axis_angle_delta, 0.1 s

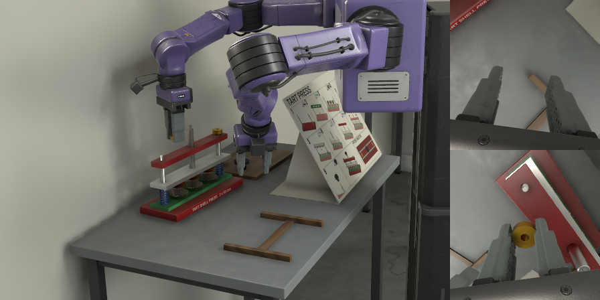R 522 -1 205, -1 0 -100, 55 -83 0, 25. L 332 40 134, 9 -41 -91, -98 -22 0, 50. Base. Camera 234 1738 723, 9 -95 -30, -100 -8 -4

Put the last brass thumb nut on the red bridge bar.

right position: 3.1 1.3 -0.2; rotation: 0.00 -0.08 1.00 5.5; gripper: 0.0
left position: 0.0 0.0 0.0
base: 0.0 0.0 0.0
